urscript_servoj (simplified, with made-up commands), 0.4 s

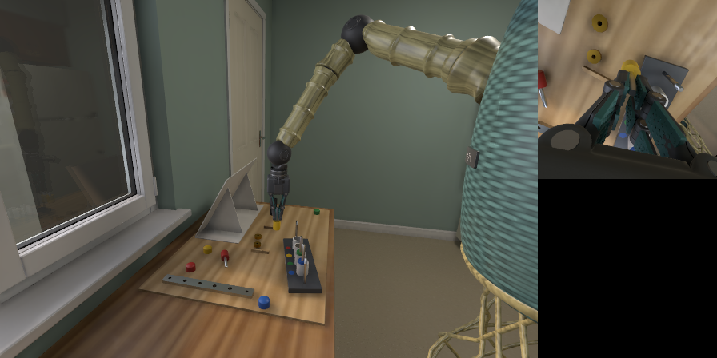R joints 120 33 17 108 -73 -33 -66, 679 -319 155, 1 0 -100, -91 -41 -1, 9. Torso joints 824. Base. Camera 331 539 563, 39 -88 -28, -91 -41 1
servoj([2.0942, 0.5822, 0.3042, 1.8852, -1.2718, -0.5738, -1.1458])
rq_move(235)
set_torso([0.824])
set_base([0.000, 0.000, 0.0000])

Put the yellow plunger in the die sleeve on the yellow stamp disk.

servoj([2.1786, 0.4788, 0.2202, 2.1007, -1.4332, -0.4537, -0.8534])
rq_move(255)
set_torso([0.823])
